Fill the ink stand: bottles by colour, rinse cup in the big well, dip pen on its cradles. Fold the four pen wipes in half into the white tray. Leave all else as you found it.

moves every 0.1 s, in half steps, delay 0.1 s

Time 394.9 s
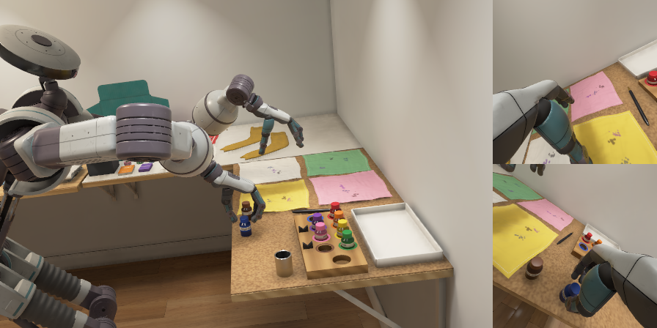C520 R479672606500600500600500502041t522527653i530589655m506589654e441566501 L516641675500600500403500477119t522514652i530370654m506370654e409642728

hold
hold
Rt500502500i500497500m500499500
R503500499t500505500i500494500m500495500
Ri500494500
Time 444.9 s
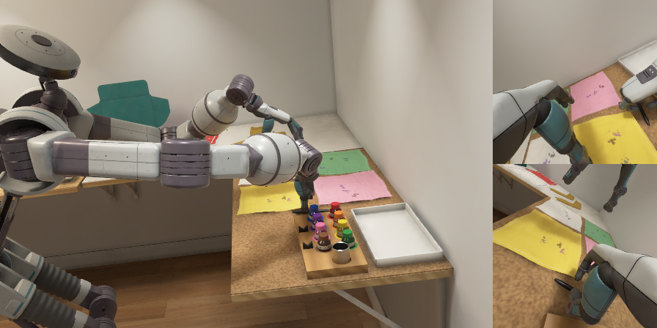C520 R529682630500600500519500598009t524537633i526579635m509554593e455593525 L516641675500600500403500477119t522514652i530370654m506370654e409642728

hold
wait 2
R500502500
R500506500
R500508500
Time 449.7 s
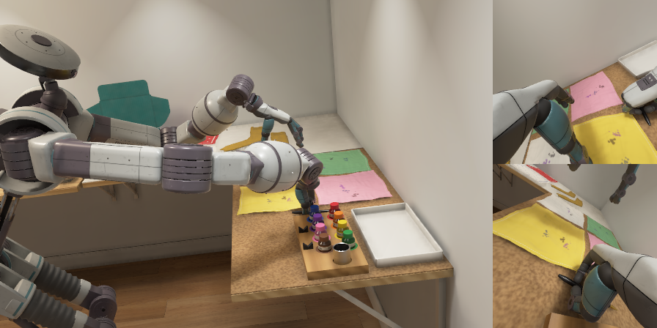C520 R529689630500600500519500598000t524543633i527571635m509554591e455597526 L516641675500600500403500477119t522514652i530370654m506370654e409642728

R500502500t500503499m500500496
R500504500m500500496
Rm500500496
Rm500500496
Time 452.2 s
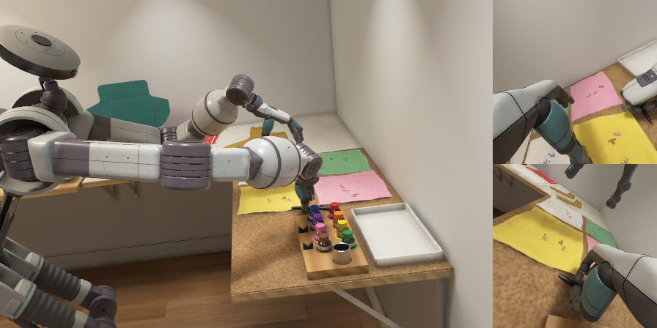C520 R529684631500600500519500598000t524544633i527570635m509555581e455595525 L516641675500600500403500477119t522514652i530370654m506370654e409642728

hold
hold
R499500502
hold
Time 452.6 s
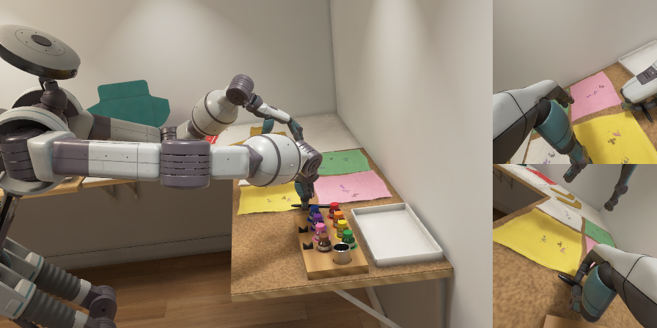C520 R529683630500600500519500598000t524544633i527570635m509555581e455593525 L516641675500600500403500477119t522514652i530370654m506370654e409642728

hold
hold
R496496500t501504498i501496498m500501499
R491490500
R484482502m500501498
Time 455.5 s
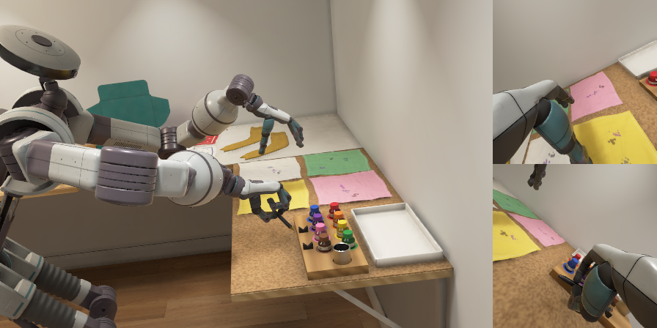C520 R507671594534594500592467522000t524544632i528570635m509556579e431583486 L516641675500600500403500477119t522514652i530370654m506370654e409642728

R531500450500530489500
R537504457501524494500
R544500470501518494500
R542504480500514496500
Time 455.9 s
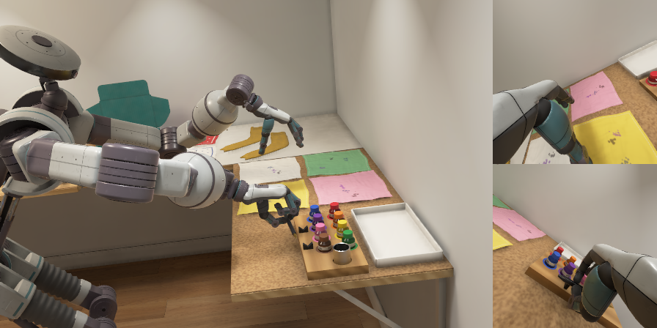C520 R514671584539592494592461504000t524544632i528570635m509556579e432582487 L516641675500600500403500477119t522514652i530370654m506370654e409643728

R539506487500510496500
R533510491501508498500
R524514491
R516514494501502498500
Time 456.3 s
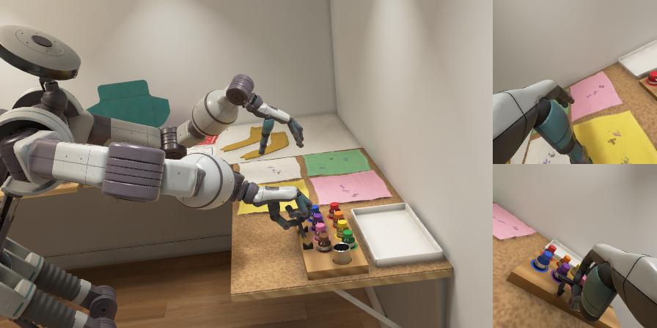C520 R522672582541591492591459498000t524544632i528570635m509556579e434582490 L516641675500600500403500477119t522514652i530370654m506370654e409643728

R508512497e507502510
R504508500501502498500e509494513
Re507494510
hold
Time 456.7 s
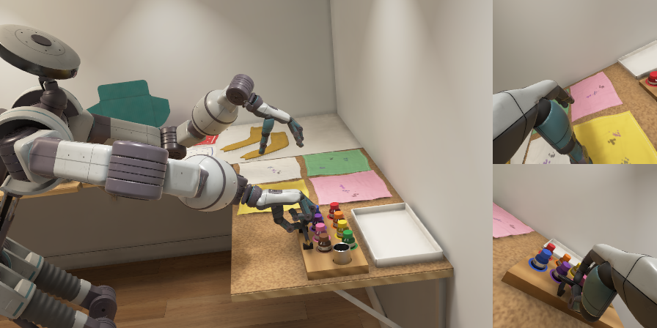C520 R524674581542590492591458496000t524544632i528570635m509556579e436582491 L516641675500600500403500477119t522514652i530370654m506370654e409642728

hold
hold
hold
hold
R500502500
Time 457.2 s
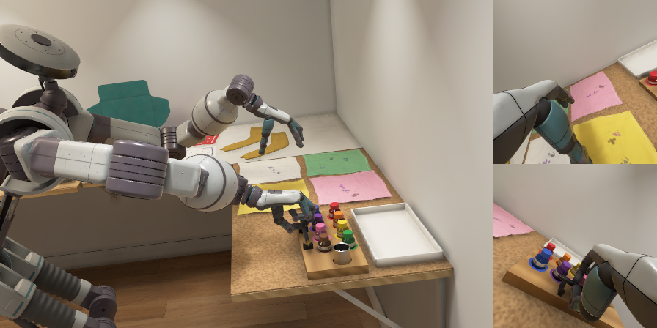C520 R524674581542590492591458496000t524544632i528570635m509556579e436582492 L516641675500600500403500477119t522514652i530370654m506370654e409642728

R500506500
R502508501
R502508501
R502506501
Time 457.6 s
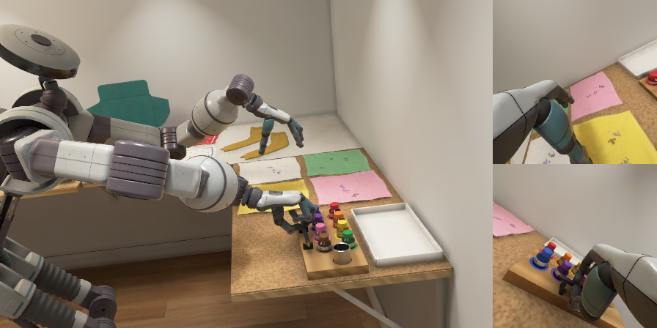C520 R524676581542590492591458496000t524544632i528570635m509556579e436583492 L516641675500600500403500477119t522514652i530370654m506370654e409642728

R500506500t501503500i500495498
R500508500
R500508500
R500508500t501505499
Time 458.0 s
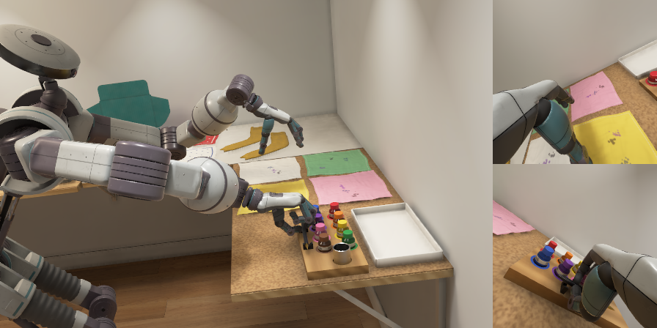C520 R524677581542591492591458496000t525544633i527569635m509556579e437583492 L516641675500600500403500477119t522514652i530370654m506370654e409642728

R500506500
R500508500
R500508500
R500508500
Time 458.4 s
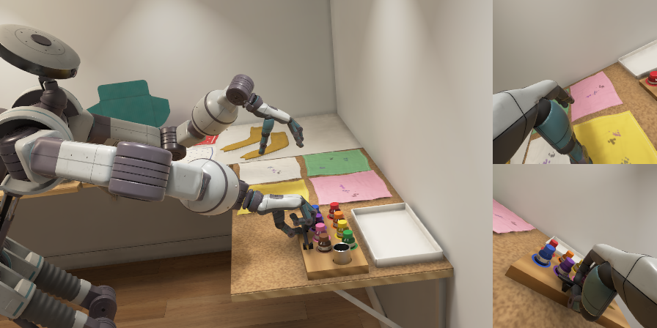C520 R524678581542590492591458496000t525544634i527570635m509556579e437584493 L516641675500600500403500477119t522514652i530370654m506370654e409642728

R500498500
hold
hold
hold
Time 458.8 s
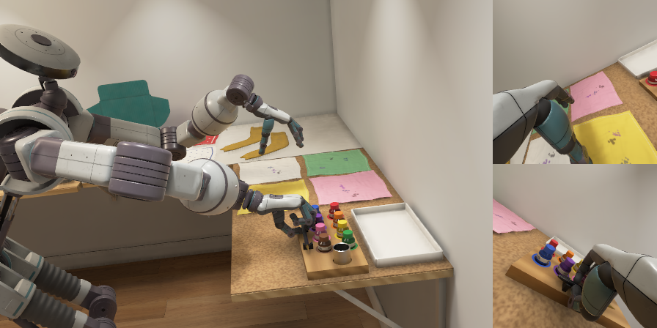C520 R524678581542591492591458496000t525544634i527570635m509556579e437584493 L516641675500600500403500477119t522514652i530370654m506370654e409642728

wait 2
Rt501502499i501497498
Rt500500499i500499500
Rt500499500i500501500
Rt500499500
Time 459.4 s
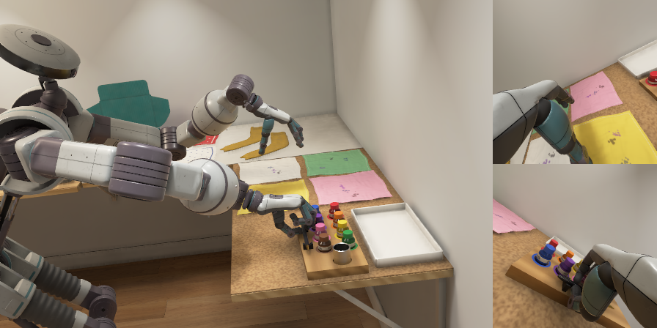C520 R524678581542591492591458496000t525543634i527570636m509556579e437584493 L516641675500600500403500477119t522514652i530370654m506370654e409642728

Rt500499500i500502500
Rt500498500
Rt500494501i499505500m500500501
Rt500495500i499506500m500499506
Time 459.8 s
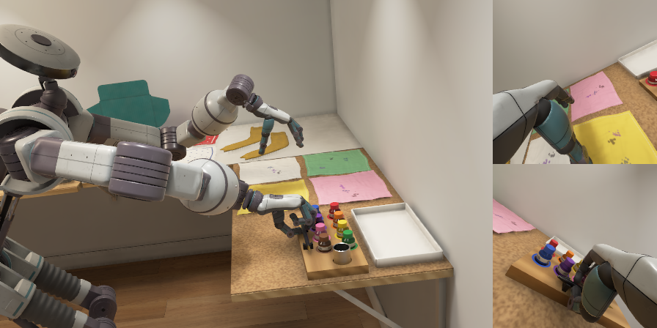C520 R524678581542591492591458496001t524542634i527572636m509556579e437584493 L516641675500600500403500477119t522514652i530370654m506370654e409642728

Rt500497500m500498509
Rt500500499m500498509
Rm500500507
Rm500500505
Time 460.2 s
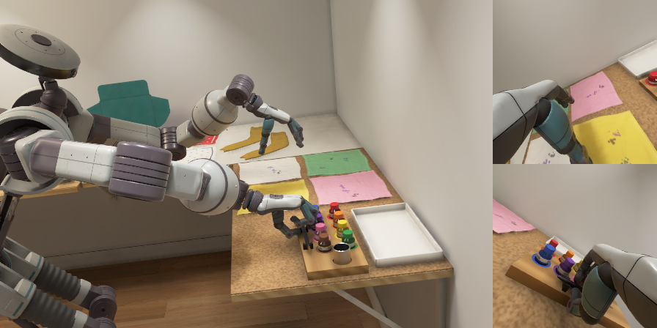C520 R524678581542591492591458496007t524538634i526577636m509554587e437584493 L516641675500600500403500477119t522514652i530370654m506370654e409642728

hold
Rm500500502
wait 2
R500494500
R500488500
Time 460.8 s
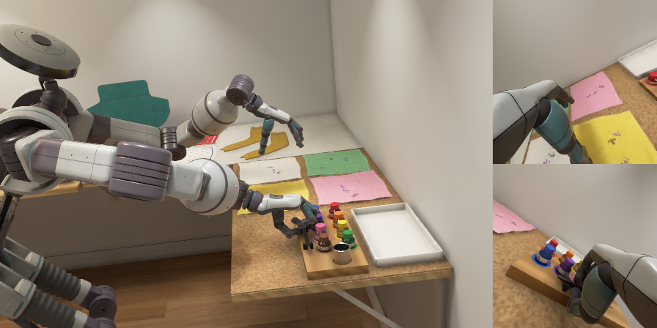C520 R524678581542591492591458496007t524539633i526578636m509554592e437584493 L516641675500600500403500477119t522514652i530370654m506370654e409642728

R500476500
R498468499
R496458500499498502500
R488452501500498504500
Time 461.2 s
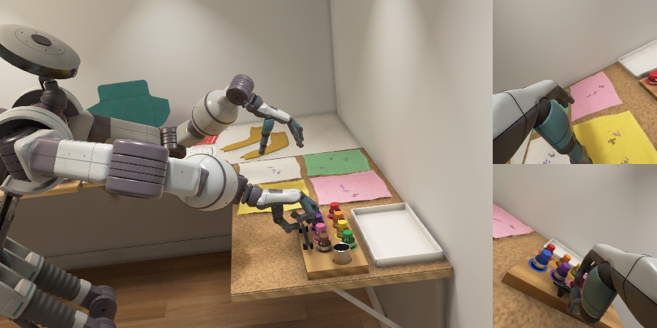C520 R524673581542591492591458497007t524539633i526578636m509554592e436582492 L516641675500600500403500477119t522514652i530370654m506370654e409642728

R476448505500494509500
R459450508502488516500
R448454507501484522500
R441456509502482525500
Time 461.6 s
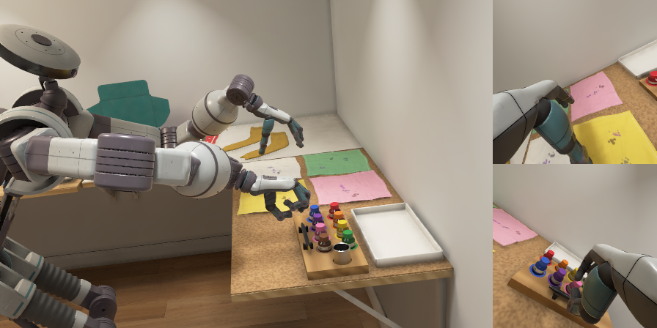C520 R519664582536593494593463501007t524539633i526578636m509554592e432576487 L516641675500600500403500477119t522514652i530370654m506370654e409642728

R444460508503484523500
R448462507504486521500
R455468508504486521500
R461472509503488519500
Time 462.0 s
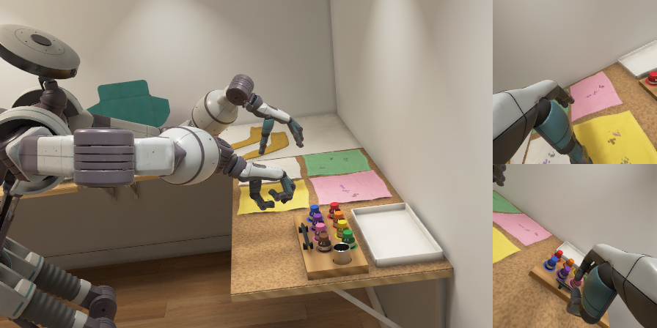C520 R506655584520598499597480512007t524539633i526578636m509554592e424570481 L516641675500600500403500477119t522514652i530370654m506370654e409642728

R469478506502490516500
R476482505501492512500
R483486503500494509500e491500491
R488492501e495504496
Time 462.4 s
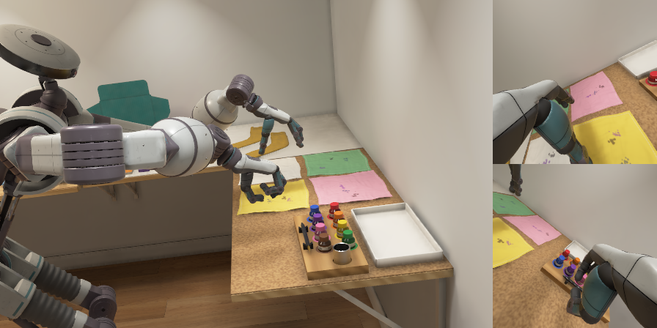C520 R499651585511599501598489519007t524539633i526578636m509554592e420567478 L516641675500600500403500477119t522514652i530370654m506370654e409642728

R494496499e495498496
Re498498499
R500500500
hold
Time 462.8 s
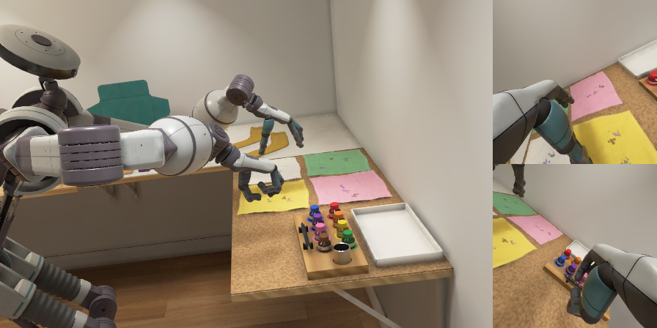C520 R498650585509600501598491519007t524539633i526578636m509554592e419567477 L516641675500600500403500477119t522514652i530370654m506370654e409642728

hold
Rt500496505i499506506m500501505
Rt500483516i497521517m499504524
Rt499464520i499539518m497529550
Rt499457514i502540511m497566555
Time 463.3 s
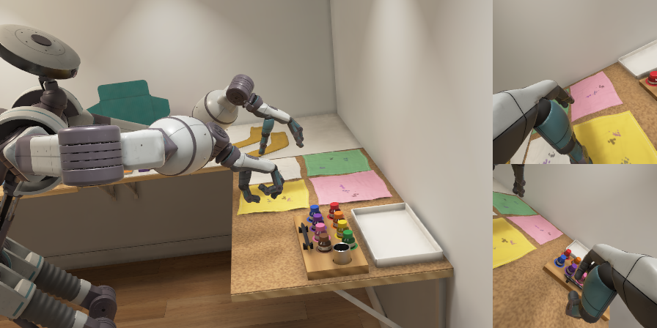C520 R498650585509600501598491519024t524529644i524591649m508555607e419567477 L516641675500600500403500477119t522514652i530370654m506370654e409642728

Rt500465504i506531501m498564537
Rt498481498m500544512
Rt498492498m501522500
hold
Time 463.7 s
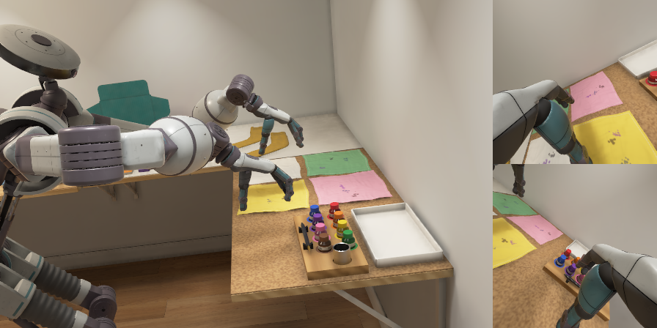C520 R498650585509600501598491519116t523489652i529630653m505621655e419567477 L516641675500600500403500477119t522514652i530370654m506370654e409642728

Ri501500500
Rm500502500
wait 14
L500498500
L496496500501500498500e496494509
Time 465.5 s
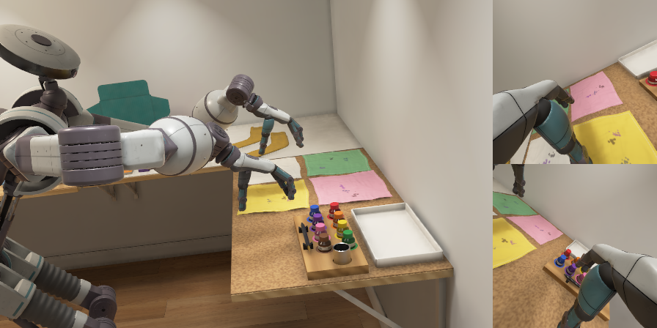C520 R498650585509600501598491519119t521487652i530630653m506631654e419567477 L516641675500600500403500477119t522514652i530370654m506370654e409642728

L490492502502500496500e493488521
L484488506502500495500e490482533
L479488508505500494500e486478540
L475486506506502492500e480470548
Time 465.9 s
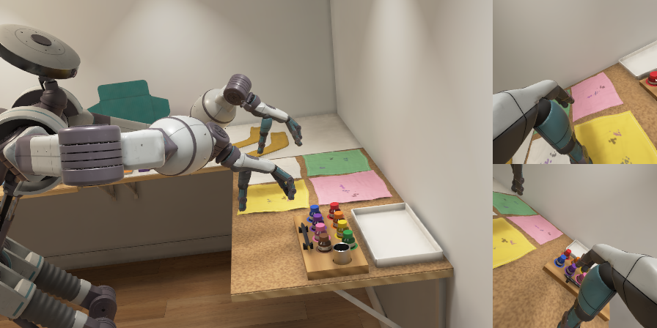C520 R498650585509600501598491519119t521487652i530630653m506631654e419567477 L514640675502600502403502477119t522514652i530370654m506370654e408640732

L468488508504502491500e475464555
L458492510503502493500e469460563
L449498510503502493500e465458568
L442502511504504495500e460454570
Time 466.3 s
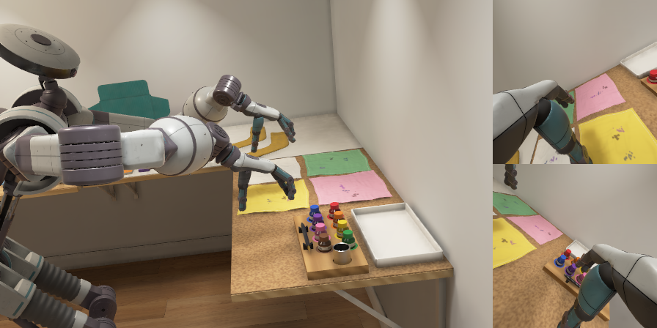C520 R498650585509600501598491519119t521487652i530630653m506631654e419567477 L509637677508600505403509478119t522514652i530370654m506370654e403633743

L435512512503504497500e453450571
L427518515e449446569
L419526518e443448569
L414532520498502504500e436450568
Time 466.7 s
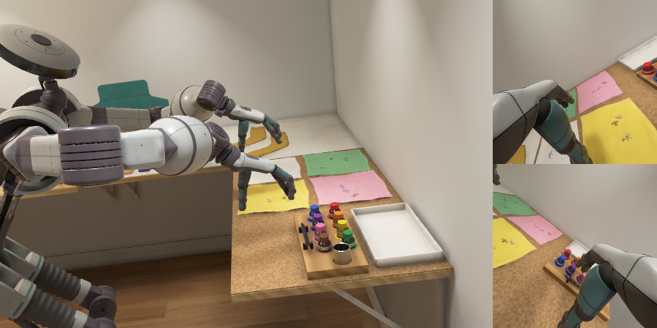C520 R498650585509600501598491519119t521487652i530630653m506630654e419567477 L495639680512599508403514481119t522514652i530370654m506370654e394623757

L412534520498500505500e437450562
L410538521494500508500e436454554
L410536519493498510500e435460552
L412536520493498510500e439462543
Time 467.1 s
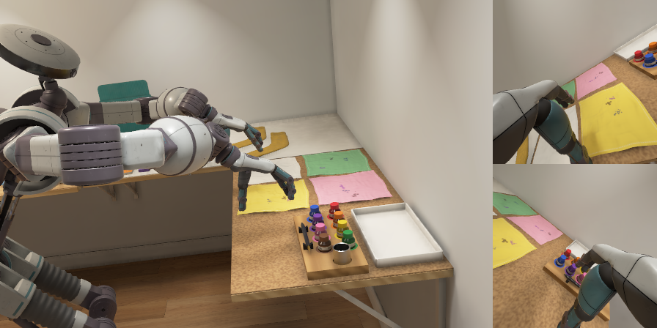C520 R498650585509600501598491519119t521487652i530630653m506630654e419567477 L477646684510599507403511481119t522514652i530370654m506370654e381613770

L418532516493498510500e444464536
L425528515493496510500e449468530
L436524511494496508500e456476524
L448520507497498507500e465482519
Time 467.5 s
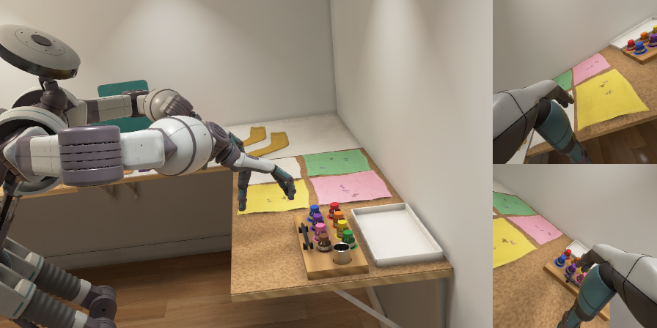C520 R498650585509600501598491519119t521487652i530630653m506630654e419567477 L459653687504600502402504478119t522514652i530370654m506370654e369606778

L463516505497498507500e477488512
L478508505e486490507
L490502502
hold
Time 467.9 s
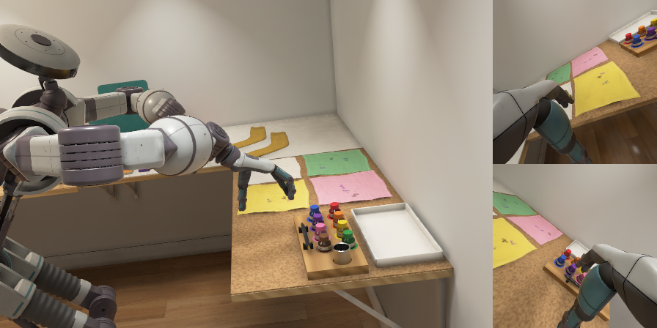C520 R498650585509600501598491519119t521487652i530630653m506630654e419567477 L451656688500600500403500477119t522514652i530370654m506370654e363604781

hold
hold
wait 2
R501500498
R500498496
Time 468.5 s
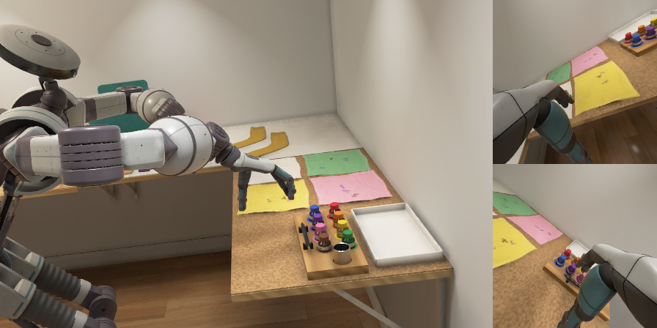C520 R498650585509600501598491519119t521487652i530630653m506630654e419567477 L451656688500600500403500477119t522514652i530370654m506370654e363603781

R501496492
R500496489
R502496486
R504496482e487496490
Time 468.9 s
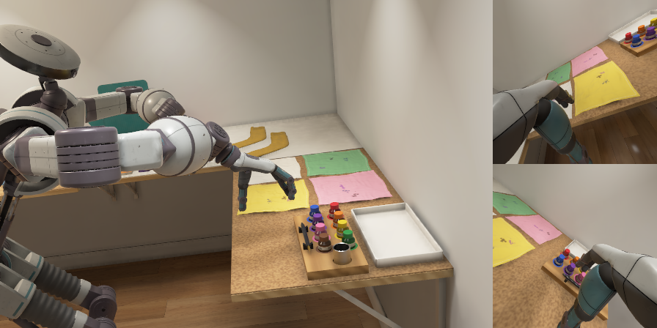C520 R498649583509600501598491519119t521487652i530630653m506630654e418567476 L451656688500600500403500477119t522514652i530370654m506370654e363603781

R503494479500502500500e485494489
R502492477501502498500e482496487
R501492474501502498500e479500484 L500502500
R502492470501502498500e477498483
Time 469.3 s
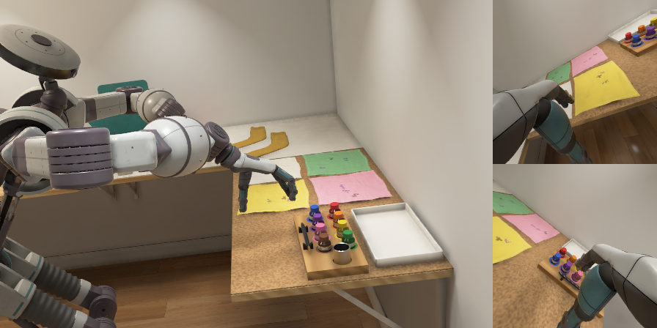C520 R498648580510600501598490518119t521487652i530630653m506630654e415566474 L451656688500600500403500477119t522514652i530370654m506370654e363603781

R503492469e478498486
R502492466501502498500e473504481
R503490464501504498500e470504478
R501492463501504498500e471502481
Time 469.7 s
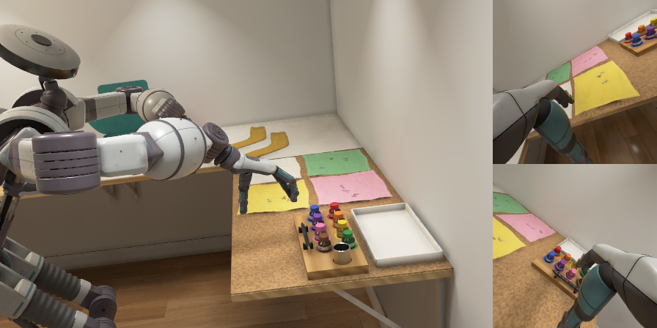C520 R499646572511599502598489517119t521487652i530630653m506630654e410567470 L451656688500600500403500477119t522514652i530370654m506370654e363603781

R500494461501504498500e470506480
R498494460501504498500e466504478
R497496457500506500500e468510479
R497496457500508500500e468510479
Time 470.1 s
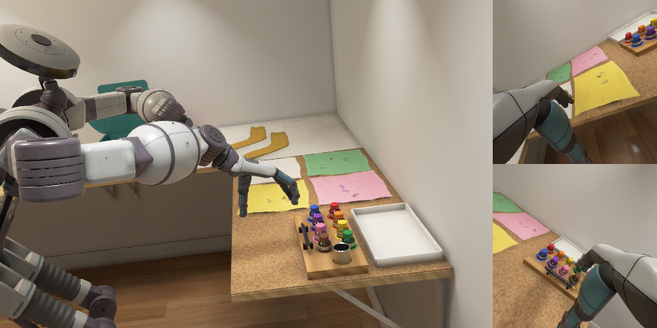C520 R499645565512599502598488514119t521487652i530630653m506630654e403568466 L451656688500600500403500477119t522514652i530370654m506370654e363603781

R496498456502508501500e467510481
R496500456503508499500e465514480
R494500455503510499500e463514479
R493504457502510501500e467518481
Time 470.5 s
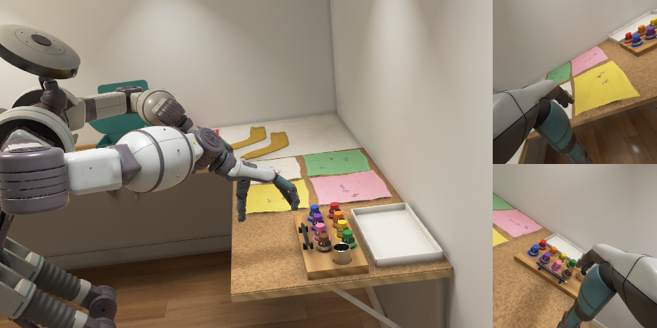C520 R498644555513599503599487508119t521487652i530630653m506630654e396570461 L451656688500600500403500477119t522514652i530370654m506370654e363603781

R490506458501512503500e472518485
R490510458503512503500e470520484
R489512460504512502500e471524487
R488512464504512502500e473528488
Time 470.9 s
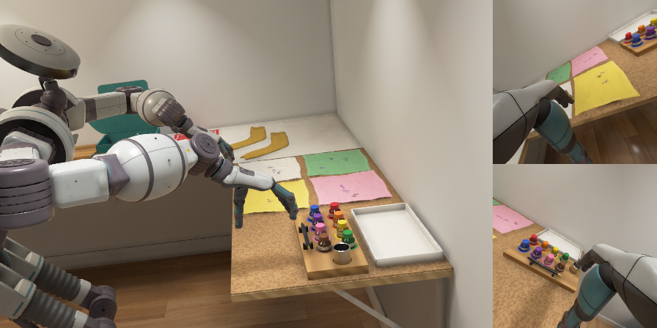C520 R496646546512599504599488499119t521487652i530630653m506630654e389574458 L451656688500600500403500477119t522514652i530370654m506370654e363603781

R486516467503512503500e476530489
R486518472505512504500e476532489
R487520476505512504500e476534489
R487520481505512502500e480538491
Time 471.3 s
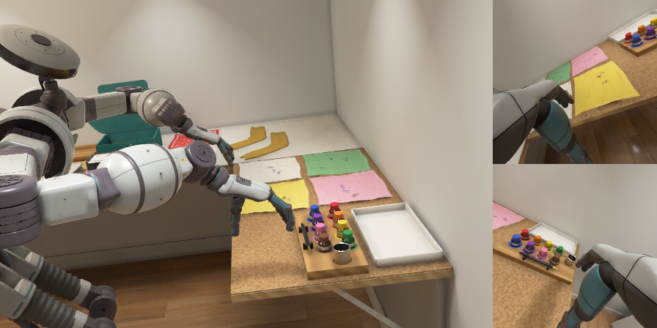C520 R494649541510599506599490491119t521487652i530630653m506630654e383581455 L451656688500600500403500477119t522514652i530370654m506370654e363603781

R485524484507510503500
R486524492506508505500e481538494
R486526498506508505500e490538498 Le500504500
R487526505506508505500e493546501
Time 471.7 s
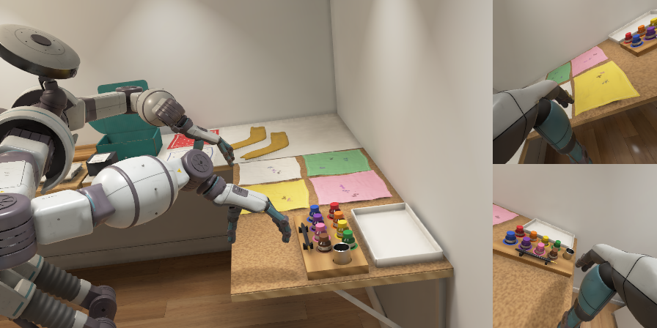C520 R490654537508599510598494483119t521487652i530630653m506630654e379590453 L450656688500600500403500477119t522514652i530370654m506370654e363603781

R488526512509508504500e495552502
R486534520510508507500e500560504
R487536525510506507500
R491524529509504504500e507550510
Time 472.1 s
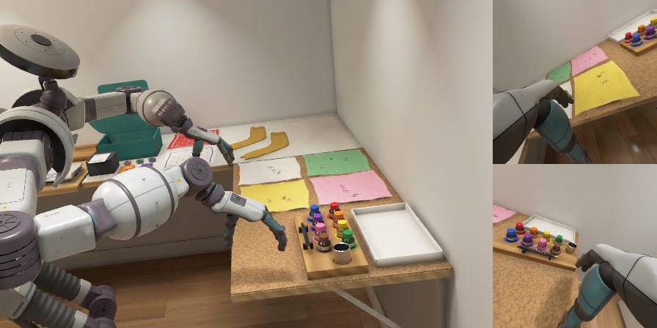C520 R488659540505599516597499477119t521487652i530630653m506630654e378600453 L450656688500600500403500477119t522514652i530370654m506370654e363603781

R489524534508502506500e510548511
R490522542508500506500e514550513
R492522547508500506500e520552518
R494520552509500504500e522548519
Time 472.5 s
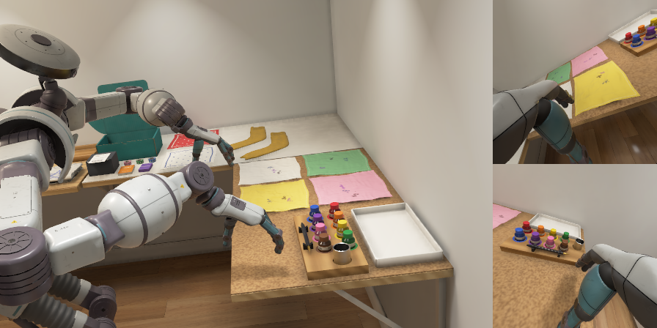C520 R485664548502598522597504476119t521487652i530630653m506630654e380610456 L451656688500600500403500477119t522514652i530370654m506370654e363603781

R494516557507498503500e528544521
R494514563507496503500e530542522
R495512566506496505500e535540525
R494508567507494503500e537536530
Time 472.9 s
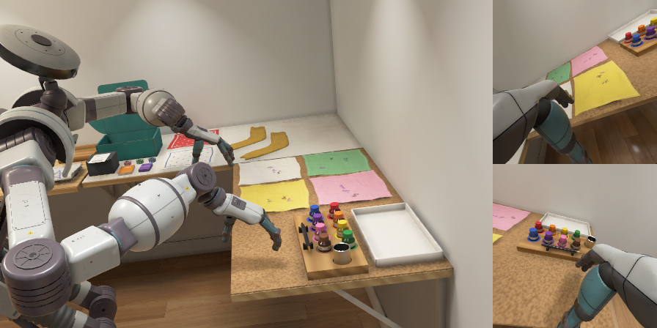C520 R484668560499596527597508478119t521487652i530630653m506630654e385620460 L451656688500600500403500477119t522514652i530370654m506370654e363604781

R492506571505494502500e538534528
R493502574505492502500e542530532
R493500574503492503500e547526532
R493498574503492503500e548522535
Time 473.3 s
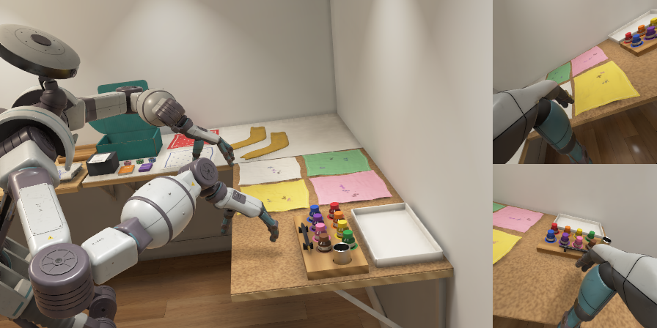C520 R483669575495595531598511483119t521487652i530630653m506630654e394627466 L451656688500600500403500477119t522514652i530370654m506370654e363603781

R490496575502490501500e548518535
R490492575502490501500e550514536
R489492574502490501500e551510538
R489488572500490500500e551506538
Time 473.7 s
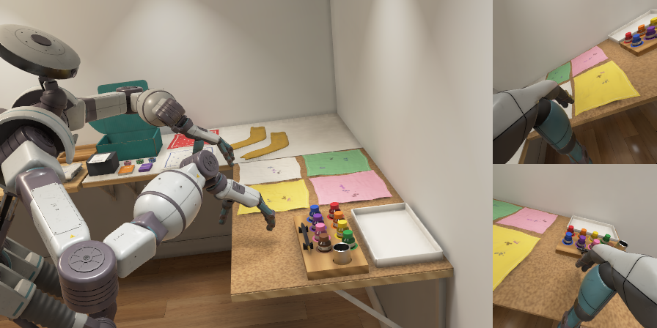C520 R481668590492595531599512489119t521487652i530630653m506630654e404631473 L451656688500600500403500477119t522514652i530370654m506370654e363603781

R488488571498488499500e551500538
R487486569498488499500e551498538
R486486566498490499500e551494538
R485486561496490498500e549490537
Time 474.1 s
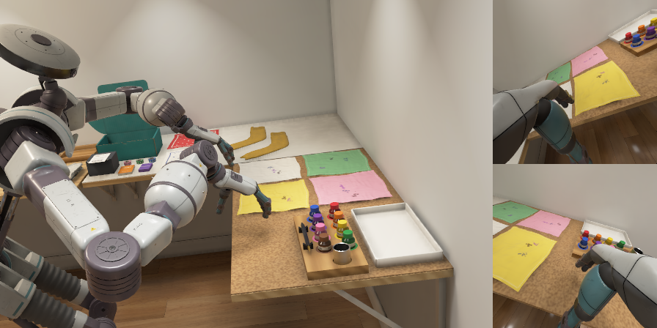C520 R478665604490595529599511497119t521487652i530630653m506630654e415632482 L451656688500600500403500477119t522514652i530370654m506370654e363603781

R484484559495488496500e548486539
R483484556495488496500e544484538
R484484554495490498500e544484538
R486484551495490498500e543482537
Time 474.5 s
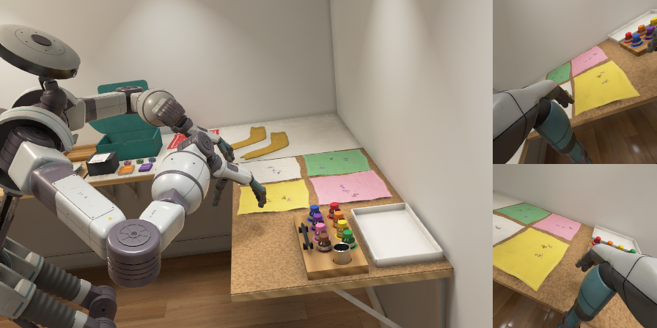C520 R475662616490596525600509504119t521487652i530630653m506630654e425629490 L451656688500600500403500477119t522514652i530370654m506370654e363603781

R484486545495490496500e539478535
R483486543494490495500e539474535
R485486539494492495500e537472534
R485488537493492497500e536472536
